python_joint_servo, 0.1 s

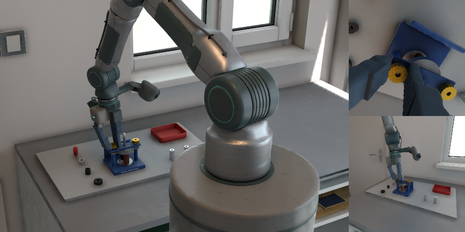R joints -10 57 94 -16 30 -166, 612 70 106, 3 -14 -99, 18 -97 14, 22. Torso joints 370. Base. Camera -915 680 977, 80 -43 -43, -47 -88 1
arm.servo_j([-0.179, 1.000, 1.633, -0.288, 0.519, -2.898])
arm.gripper.move(0.022)
torso.move(0.370)
base.move(0.000, 0.000, 0.000)

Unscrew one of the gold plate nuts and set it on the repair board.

arm.servo_j([-0.177, 1.003, 1.628, -0.284, 0.535, -2.784])
arm.gripper.move(0.032)
